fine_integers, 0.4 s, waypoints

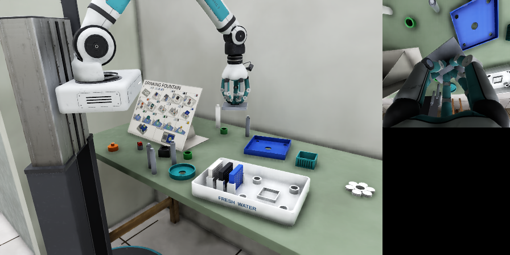R 535 210 209, 1 3 -100, -26 -97 -3, 10, tips 0 -13 146, 22 -6 147, 6 11 146, -7 11 145, -22 -6 147. Base. Camera 340 -921 506, 1 94 -34, 100 -3 -4
53477,21017,20884,-30836,4011,-155,990,0,-1332,14630,2159,-553,14664,628,1093,14557,-661,1111,14510,-2169,-553,14663,0,0,0

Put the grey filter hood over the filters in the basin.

50021,11197,22127,-30314,6811,-177,1776,0,1338,12665,-2036,269,11462,-673,-1807,12157,639,-1589,12310,2031,248,11462,5,9,-1
